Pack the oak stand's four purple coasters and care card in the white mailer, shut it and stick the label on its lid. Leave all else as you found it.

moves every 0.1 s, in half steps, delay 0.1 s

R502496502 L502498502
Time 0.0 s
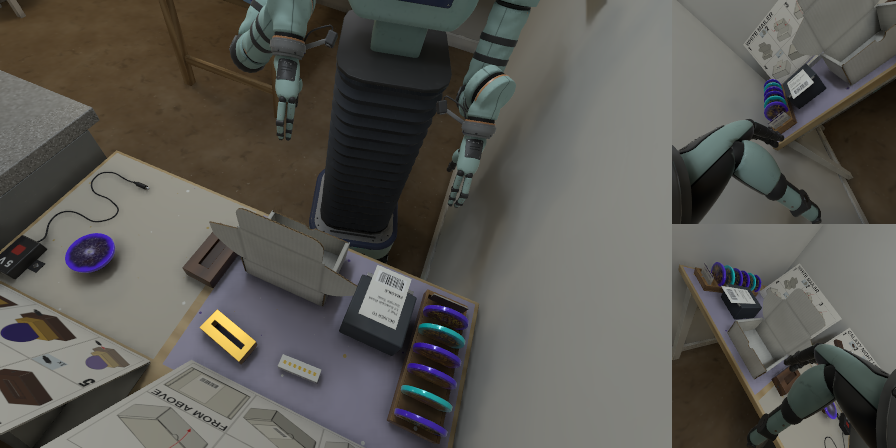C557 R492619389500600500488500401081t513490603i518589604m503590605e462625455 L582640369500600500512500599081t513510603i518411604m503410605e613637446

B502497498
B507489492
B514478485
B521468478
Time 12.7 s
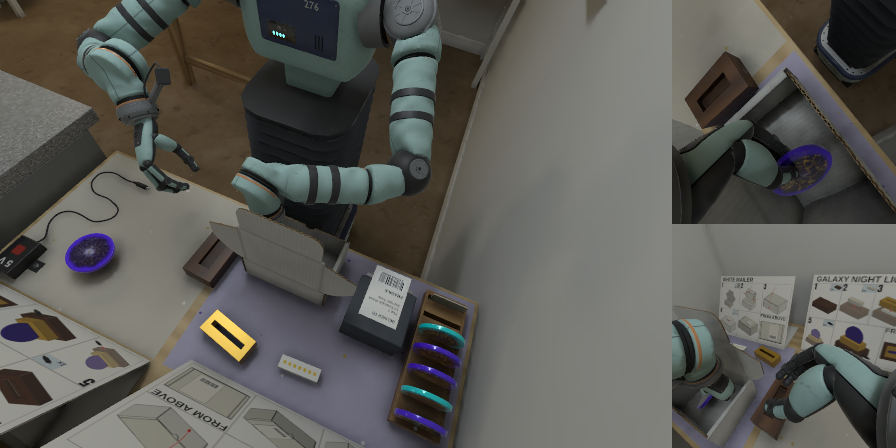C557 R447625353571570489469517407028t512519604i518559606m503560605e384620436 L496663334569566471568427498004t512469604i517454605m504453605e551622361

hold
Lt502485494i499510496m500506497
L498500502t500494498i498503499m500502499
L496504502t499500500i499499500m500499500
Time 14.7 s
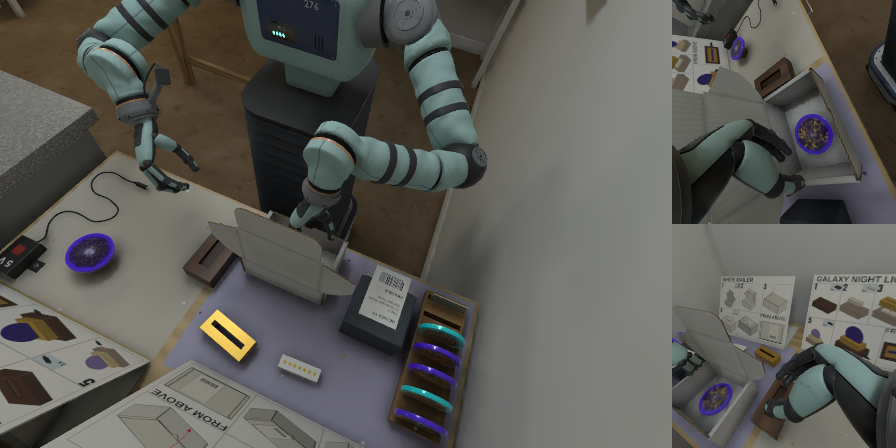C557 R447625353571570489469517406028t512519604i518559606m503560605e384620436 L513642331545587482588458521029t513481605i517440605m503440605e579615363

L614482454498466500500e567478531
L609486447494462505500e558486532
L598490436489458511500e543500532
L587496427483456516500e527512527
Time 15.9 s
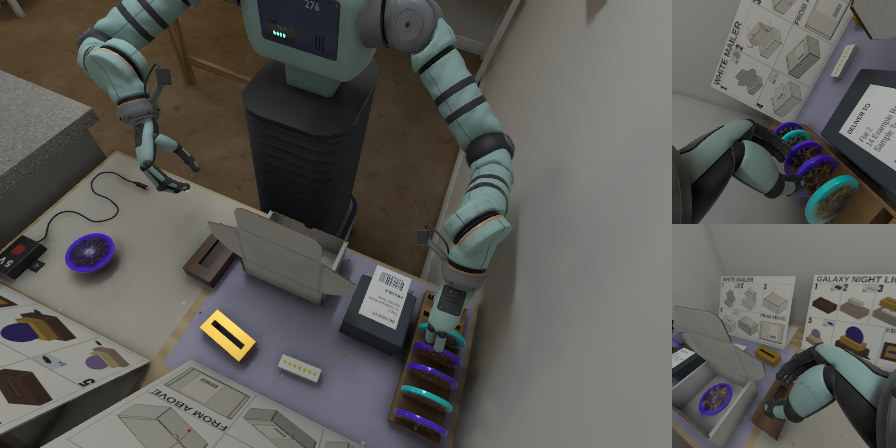C557 R447625352571570489469517407028t512519604i518559606m503560605e384620436 L562644287523597488543501590028t513481605i517440605m503440605e596620376

L504526498
L498506502
L498498502
hold
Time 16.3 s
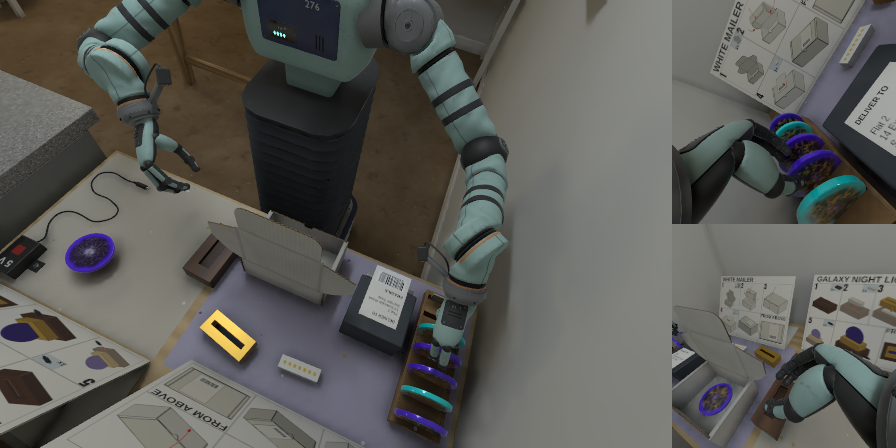C557 R447625353571570489469517407028t512519604i518559606m503560605e384620436 L564650285522597487539503592028t513481605i517440605m503440605e595622377

L498500502t500497500i500503500m500502500
L502512500t500495500i500505500m500505500
L506524497t500495500i500506500
L506528497t500495500i500506500m500505500
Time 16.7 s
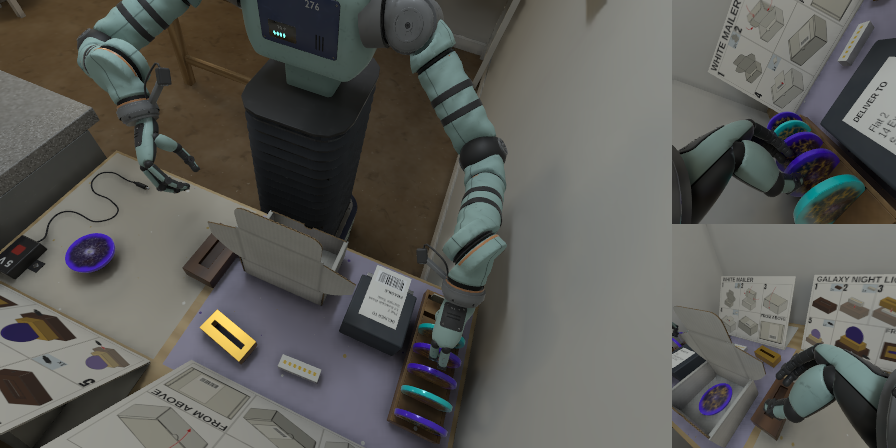C557 R447625353571570489469517407028t512519604i518559606m503560605e384620436 L564652284522597487540503592022t513478605i517443605m503443605e594623377

L506526499t500496500i500506500m500505500
L504514500t500495500i500506500m500505500
L500502502t500495500i500506500m500505500
Lt500495500i500506500m500505500
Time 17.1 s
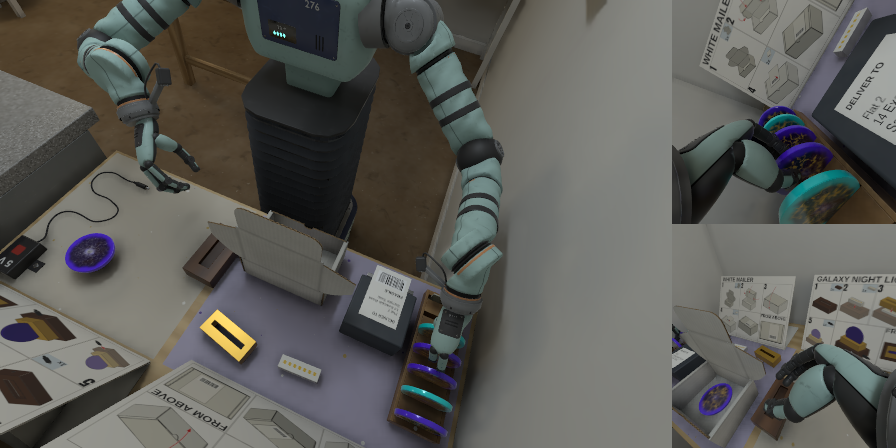C557 R447625353571570489469517407028t512519604i518559606m503560605e384620436 L565657283522597487540503592010t513473605i517450606m503449605e594625377

Lt500495500i500506500m500505500
Lt500500499i500501499m500505500
Lt500494498i500505498m500501499
Lt501486495i500509496m500502498
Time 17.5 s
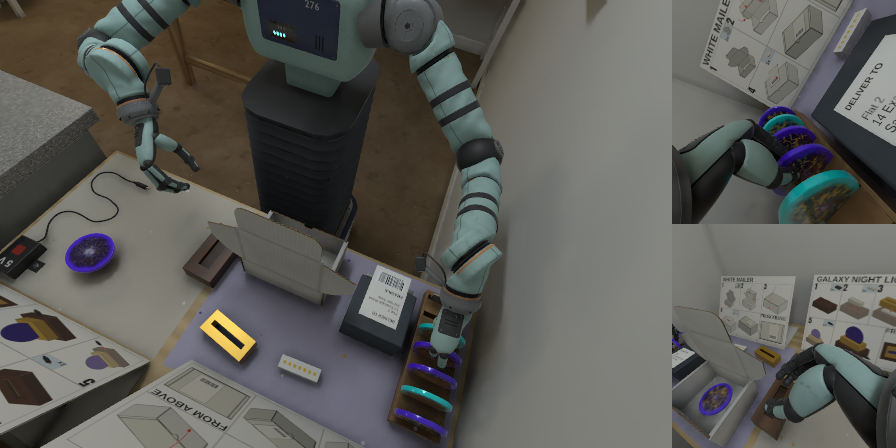C557 R447625353571570489469517407028t512519604i518559606m503560605e384620436 L565657284522597487540504592006t513472605i517454606m503453606e594625378

Lt502478492i499513495m500504497
Lt503478491i499514494m500506497
L498492502i499515494
L500474502i499515493
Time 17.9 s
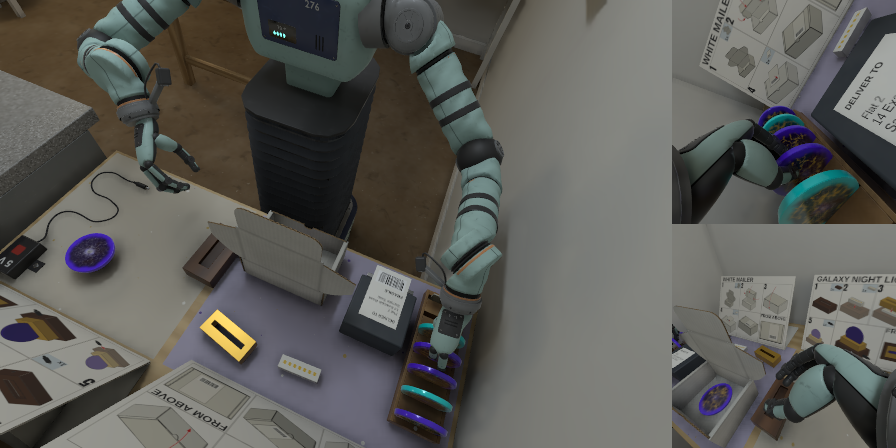C557 R447625352571570489469517407028t512519604i518559606m503560605e384620436 L565657284522597487540503592004t513470604i518454606m503453605e594625378

L500450502t502480492
L498424504
L491408507
L464412522
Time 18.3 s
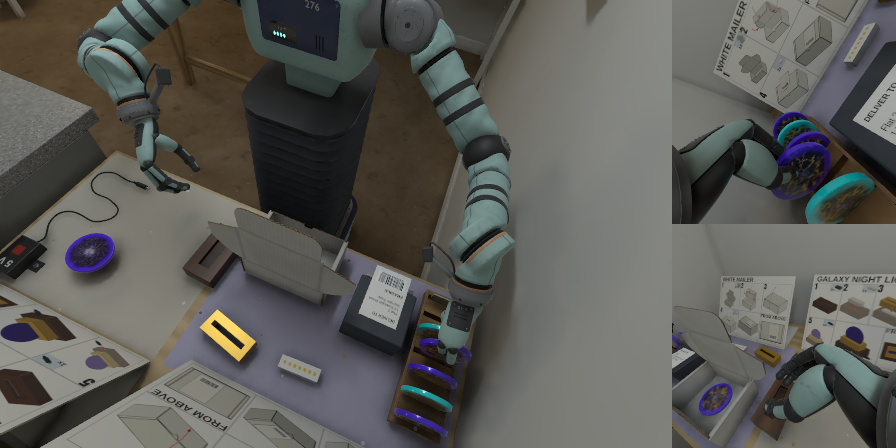C557 R447625352571570489469517407028t512519604i518559606m503560605e384620436 L565645284522597487540504592003t512470604i514454606m503454605e595621376

L436428543502504498500
L430454561509516491500
L437476573517530484500
L455490577522538480500
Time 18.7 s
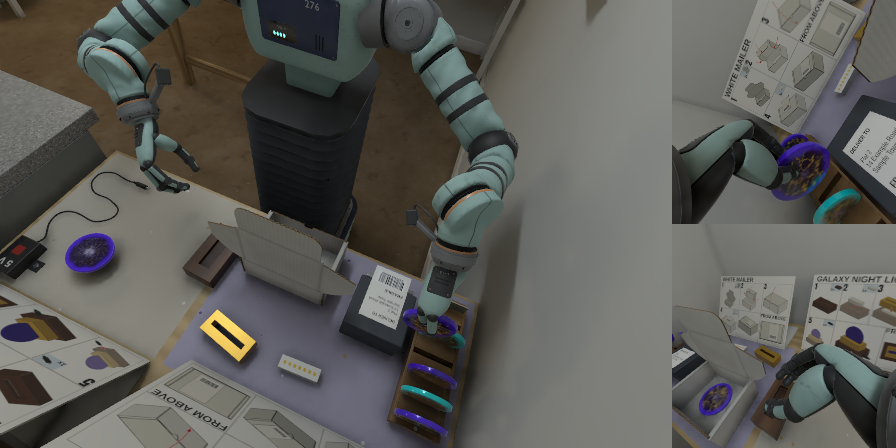C557 R447625353571570489469517407028t512519604i518559606m503560605e384620436 L553633294526596488547498588003t512470604i514454605m503454605e595616373

L471500575526544477500e503484494
L475504573528546477500
L469504571526546475500
L454506567523544474500
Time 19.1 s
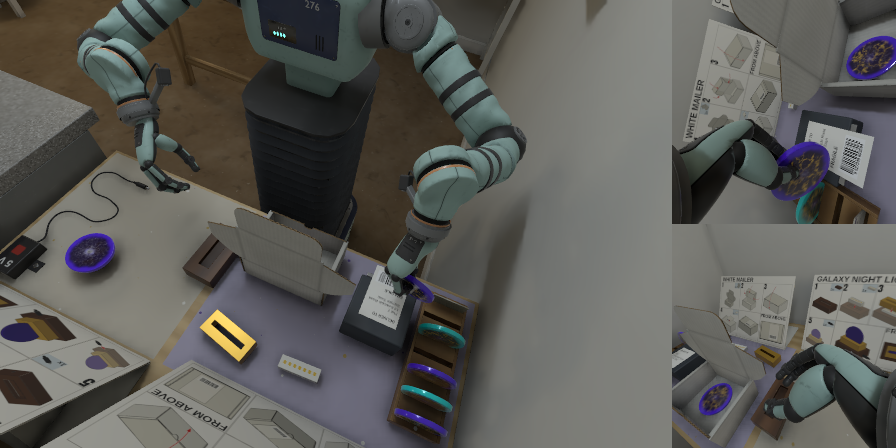C557 R447625353571570489469517407028t512519604i518559606m503560605e384620436 L547633310540592494570474566003t512470604i514454605m503454605e597612372

L438508564523544474500
L418512561521544472500e441492456
L401516554517544472500t501480492i502516493
L388518545511542473500
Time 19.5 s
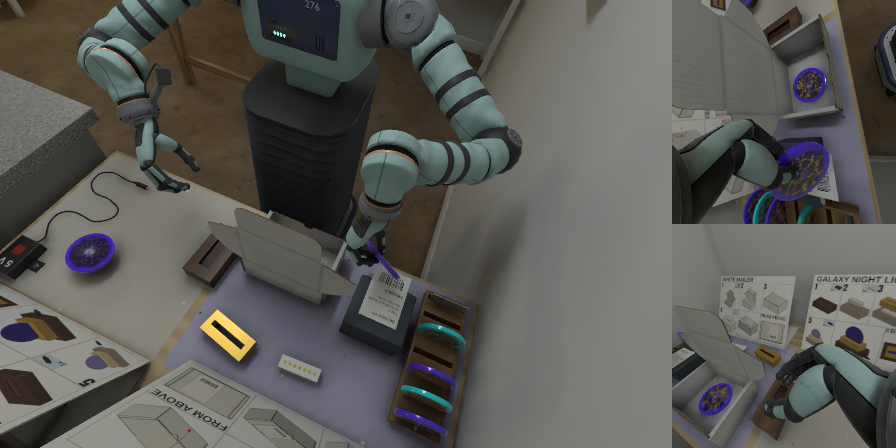C557 R447625353571570489469517407028t512519604i518559606m503560605e384620436 L532636323556582491579450535003t512470604i514454606m503454605e590608366

L385518540508538475500
L385516536508536477500i496512495e384504463
L391516533508534479500e381506476
L412512529504528483500e402502488
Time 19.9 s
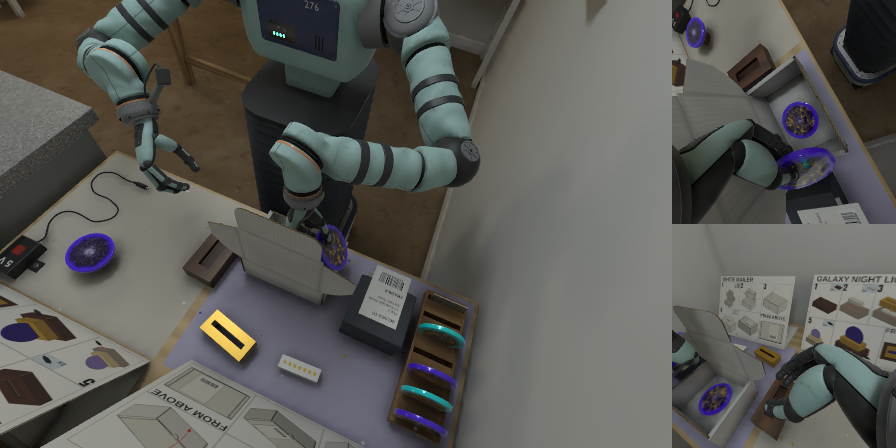C557 R447625353571570489469517407028t512519604i518559606m503560605e384620436 L507640330567571478574433509004t510470605i519455605m503452605e568607356

L438508522503520488500t504479491i499513494e429502495
L469502513501510494500
hold
hold
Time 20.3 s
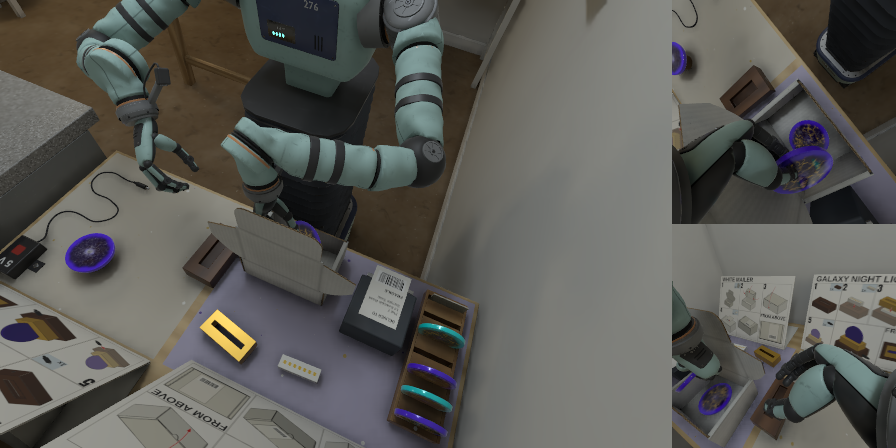C557 R447625353571570489469517407028t512519604i518559606m503560605e384620436 L496642334570565471568426499004t510470604i516454605m503452605e552607354

L504498502
hold
hold
L500522502t505480492i501514494
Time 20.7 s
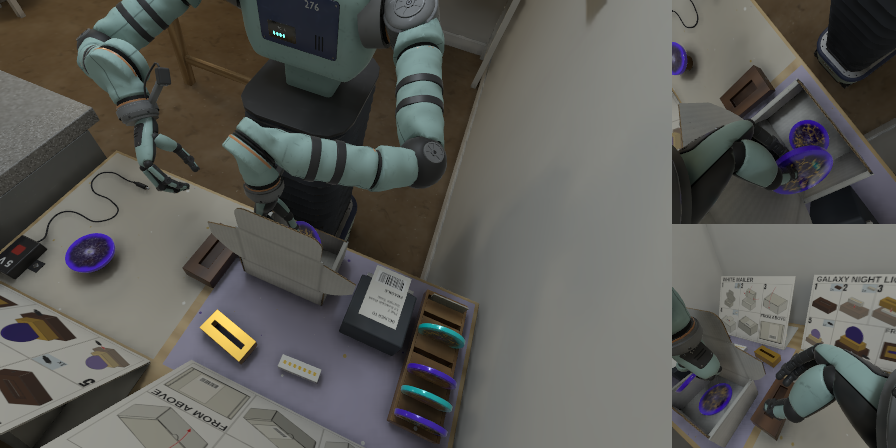C557 R447625353571570489469517407028t512519604i518559606m503560605e384620436 L496642334570566471568427499004t510470604i516454606m503452605e552607354

L500546504
L500556504
L500556504e494554525
L500542504
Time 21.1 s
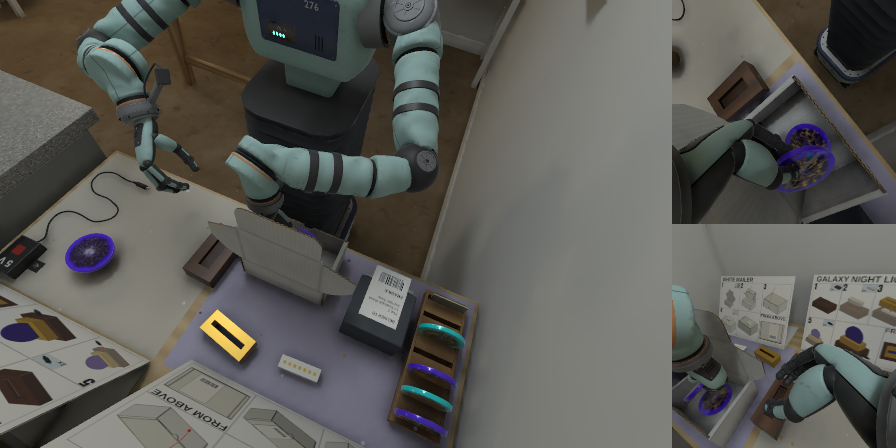C557 R447625353571570489469517407028t512519604i518559606m503560605e384620436 L496652334570566471568427499004t512470604i521455606m503452605e551614356

L500528504
L500520504
L500516502
L502508502
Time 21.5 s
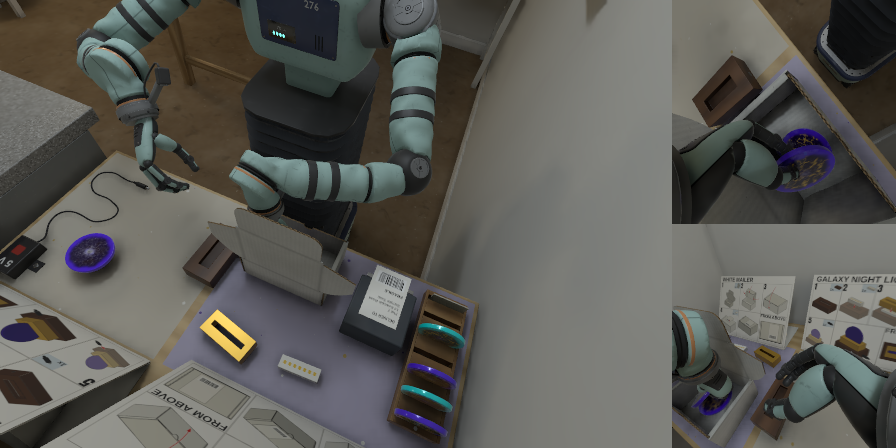C557 R447625353571570489469517407028t512519604i518559606m503560605e384620436 L496659334570566471568427499004t512470604i521455606m503452605e551621360

Lt504479491m501507496
hold
hold
L498500502t502489496i497507497m500504498
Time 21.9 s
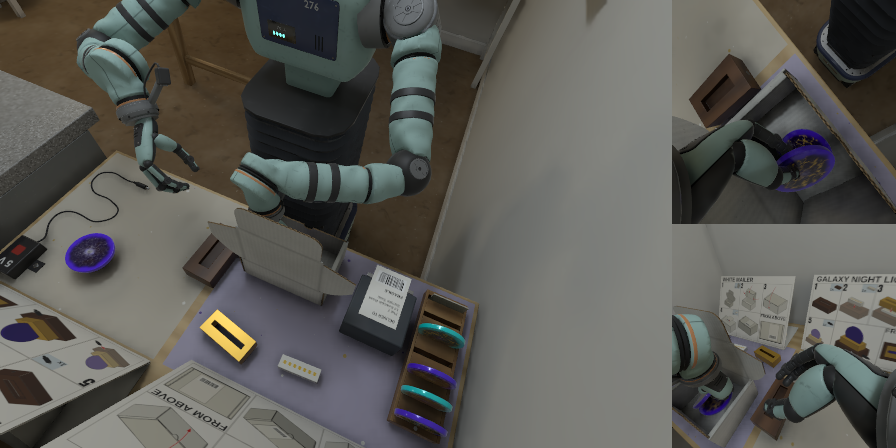C557 R447625353571570489469517407028t512519604i518559606m503560605e384620436 L496660334570566471568427499004t512470604i521455606m503452605e551622360

L496502500t499500500i499500500m499500500
L494504501t500501500i500499500m500499500
L494504503t500501500i501499500m500498500
L494504505500500502500t500501500i501498500m500498500
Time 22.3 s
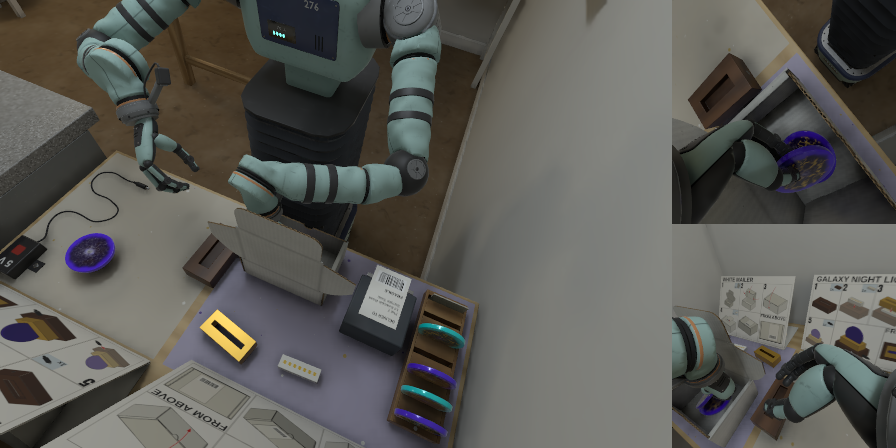C557 R447625353571570489469517407028t512519604i518559606m503560605e384620436 L495662334570566471568427499007t512472605i520453606m503451605e550622361

L494504503499498508500t500502500i501497500m500497500
L494502503498496520500t501508499i500489499m500492500
L494500503499492532500t501509500i499488500m500490500
L494500503498488544500t501507500
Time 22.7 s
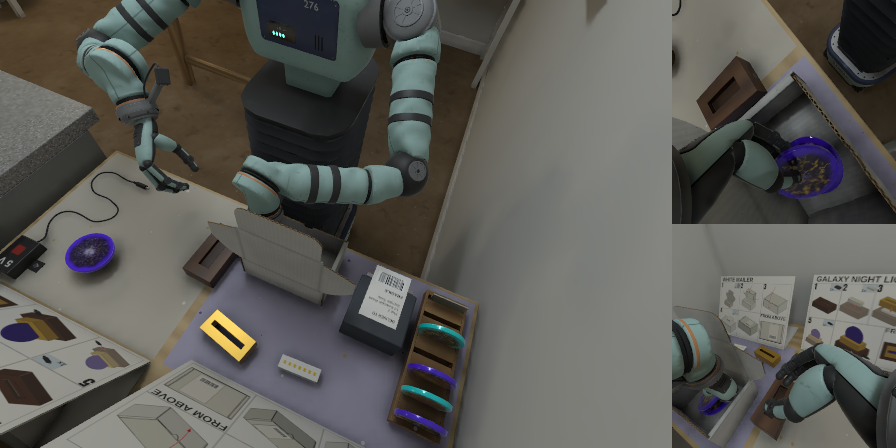C557 R447625353571570489469517406028t512519604i518559606m503560605e384620436 L493663334563573473576435501018t512476604i521447605m503445605e551624362

L496492504499488546500i497496500e547538529
L507448507499492532500t500501500
L521406508499494514500
L550402499498490502500
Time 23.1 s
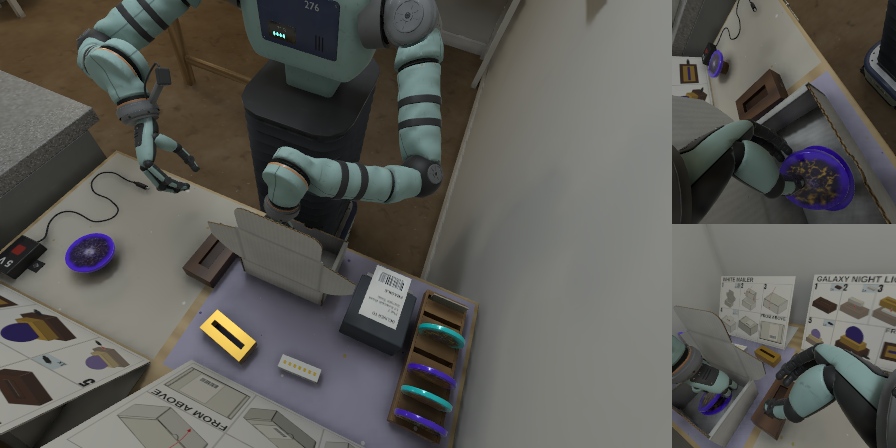C557 R447625353571570489469517407028t512519604i518559606m503560605e384620436 L493657335543587476590458507029t513481605i518441605m503439605e561629366

L579420486500484498500m500501500
L600446474502478498500e574458499
L611468467502472498500e578470514
L617478464502470498500e579472522
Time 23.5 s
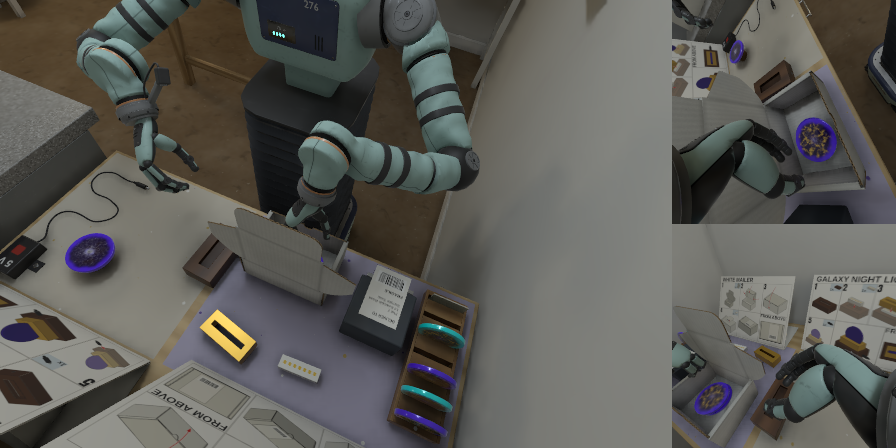C557 R447625353571570489469517406028t512519604i518559606m503560605e384620436 L510642331545587482589458520028t513481605i518441605m503440605e574618363

L617480460500470498500e575474525
L610484451498468502500e563482528
L602486438494464505500e547492527
L591490423487458509500e526504521
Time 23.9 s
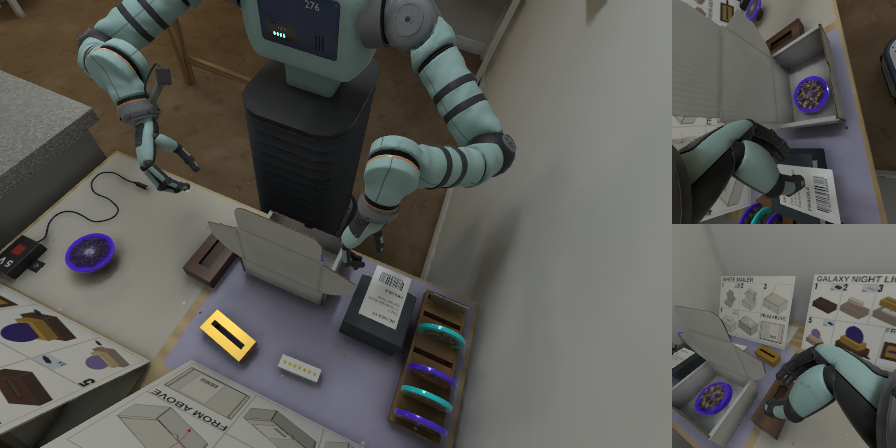C557 R447625353571570489469517407028t512519604i518559606m503560605e384620436 L535639321546588492582460541028t513481605i518441605m503440605e591613368

L576498412483456516500
L559504406480456518500
L544506401476456521500
L536508400474456521500
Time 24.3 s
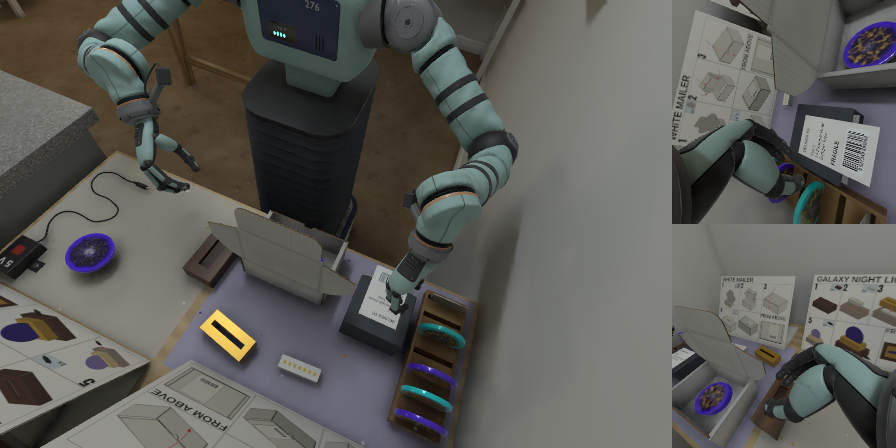C557 R447625353571570489469517407028t512519604i518559606m503560605e384620436 L550639301536593496568477570028t513481605i518441605m503440605e594615372

L533510404474458521500
L530516415476462519500
L527522427479468516500
L520534454485480510500
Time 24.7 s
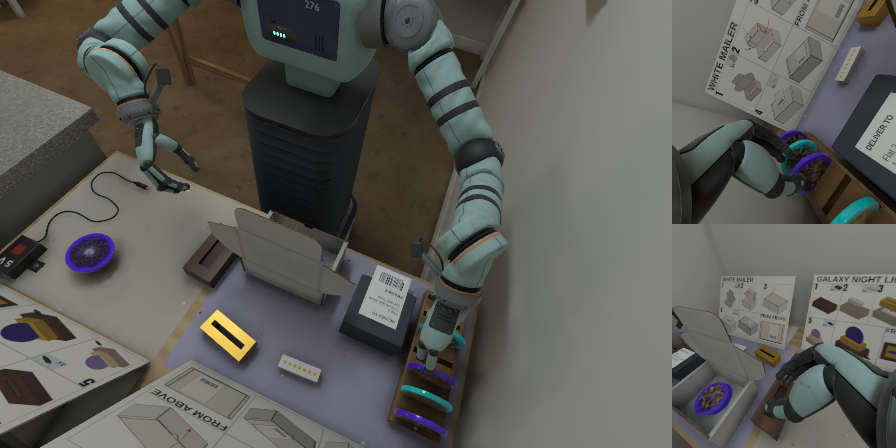C557 R447625352571570489469517407028t512519604i518559606m503560605e384620436 L558643280524597490545498589028t513481605i518441605m503440605e588619370

L510540481
L504526498
hold
hold
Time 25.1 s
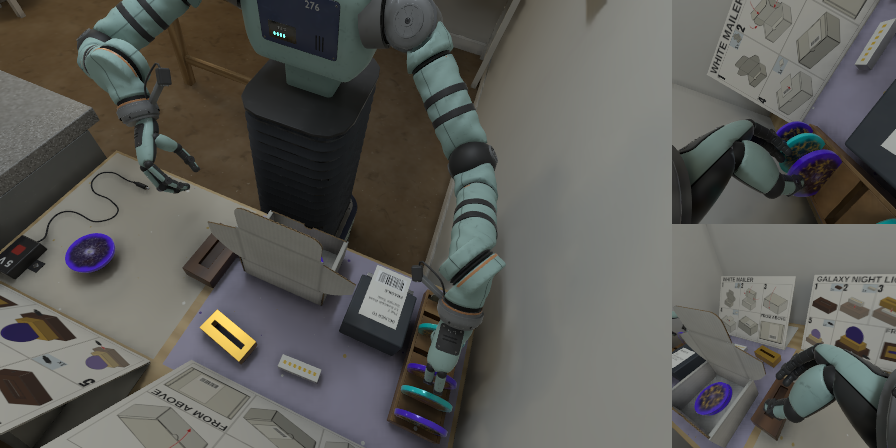C557 R447625353571570489469517407028t512519604i518559606m503560605e384620436 L560650275522597487540504592028t513481605i518441605m503440605e586621370

L496498502
L498500502t500497500i500503500m500503500
L502512500t500495500i500505500m500505500
L506524497t500495500i500505500
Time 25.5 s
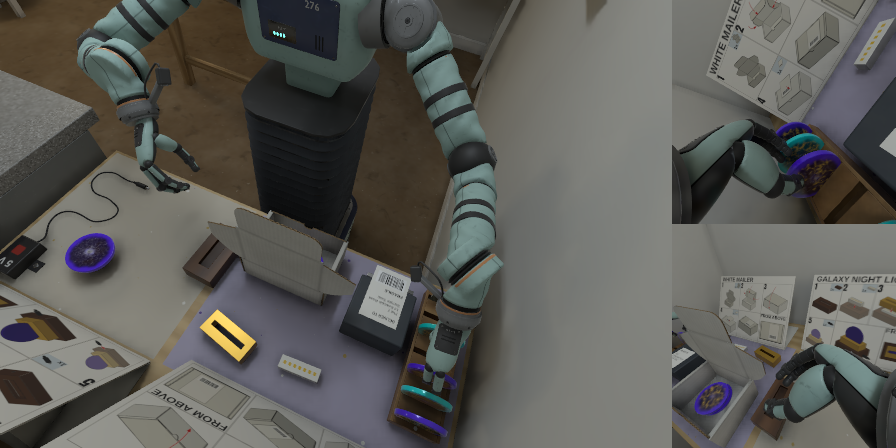C557 R447625353571570489469517407028t512519604i518559606m503560605e384620436 L560650275522597486540504592026t513480605i518442605m503441605e586621370

L506528497t500495500i500505500m500505500
L506526499t500496500i500505500m500505500
L504514502t500496500i500505500m500505500
Lt500496500i500505500m500505500
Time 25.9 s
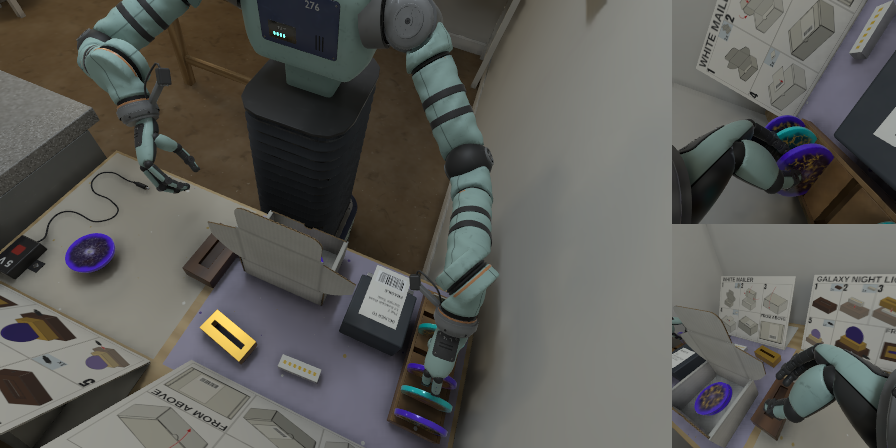C557 R447625352571570489469517407028t512519604i518559606m503560605e384620436 L561657274522597487540504592014t513474605i518448605m503448605e585623370

Lt500495500i500506500m500505500
Lt500495500i500506500m500505500
Lt499500500m500505500
Lt500495498i500504498m501501499
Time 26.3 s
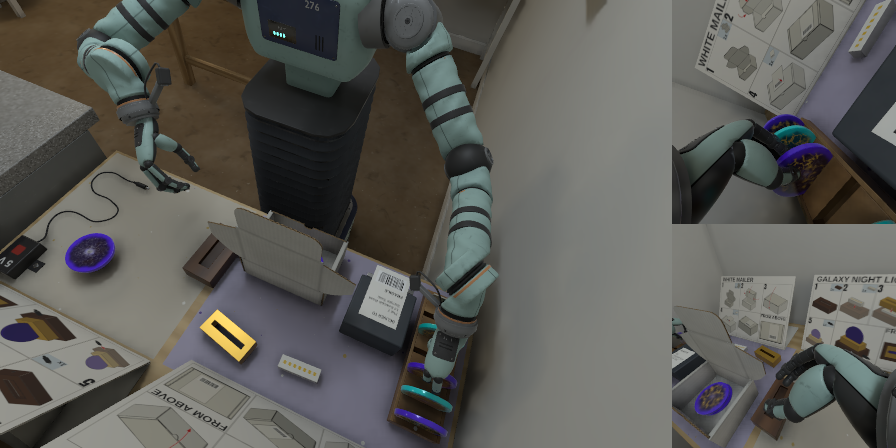C557 R447625353571570489469517407028t512519604i518559606m503560605e384620436 L561657274522597486540504592006t513472605i518453606m503452606e585623370

Lt501486495i499508496m501503498
Lt502478491i499511495m501504497
Lt502478491i499512495m500506497
L498492502
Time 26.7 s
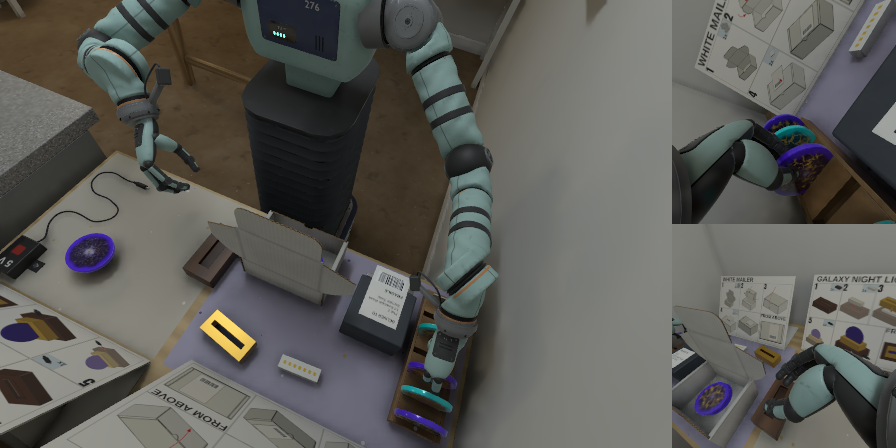C557 R447625352571570489469517407028t512519604i518559606m503560605e384620436 L561657274522597487540504592004t513470604i518454605m504453605e585623370

L498474502t502480492i498513494m500507497
L500450502
L500424504
L491408509
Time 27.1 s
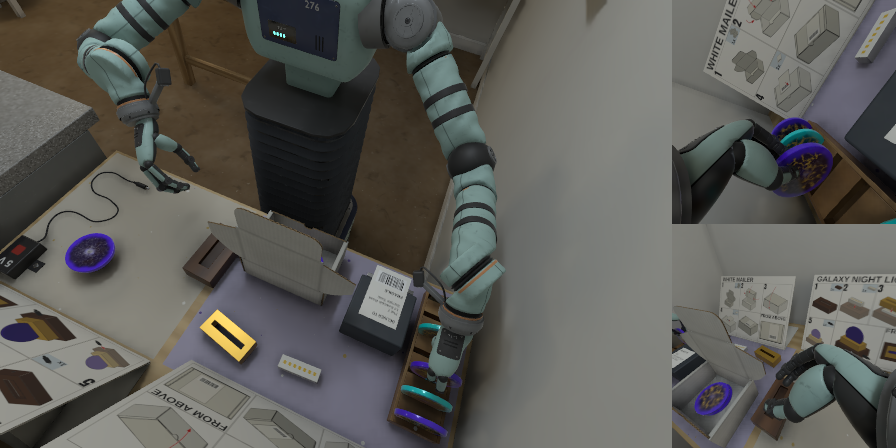C557 R447625352571570489469517407028t512519604i518559606m503560605e384620436 L562650274522597486540504592004t513470604i516454605m503453605e586621370

L462412524
L436428543502504498500
L432454567509516491500
L444476588517528484500
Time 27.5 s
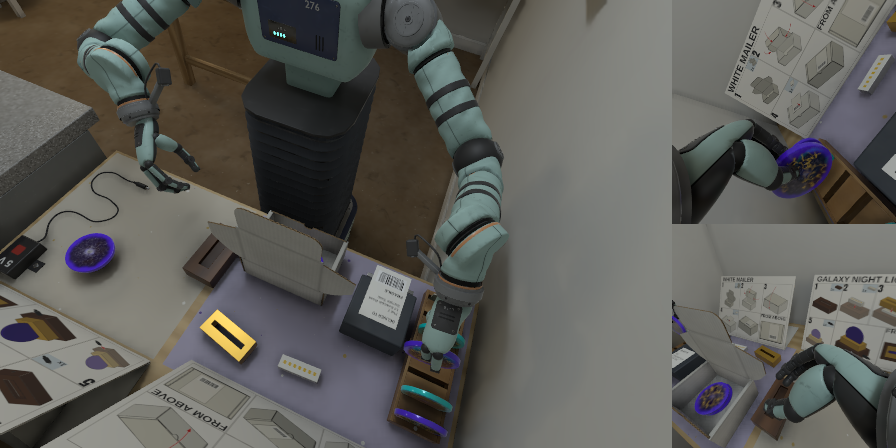C557 R447625353571570489469517407028t512519604i518559606m503560605e384620436 L552634281523596486542503591004t513470604i516454605m503453605e586617367

L465492596522538480500
L481498594526542477500
L483502594528544475500e517488504
L477504593528546475500
